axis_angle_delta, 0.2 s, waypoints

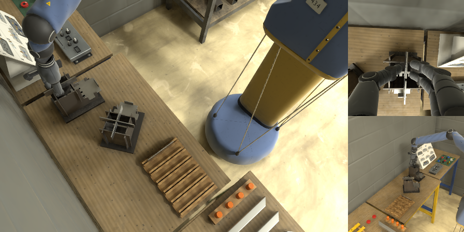R 929 -606 187, 11 -11 -99, -16 -98 9, 18, tips 0 -21 176, 15 19 178, -15 19 178. Base. Camera 1037 78 1187, -34 -24 -91, -70 71 8

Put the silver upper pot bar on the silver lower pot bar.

position: -0.2 0.6 2.2; rotation: 0.89 0.34 0.32 0.8; gripper: 1.8; thumb: 0.0 -0.1 0.0; index: 0.0 0.1 0.0; middle: 0.0 0.0 0.0
base: 0.0 0.0 0.0
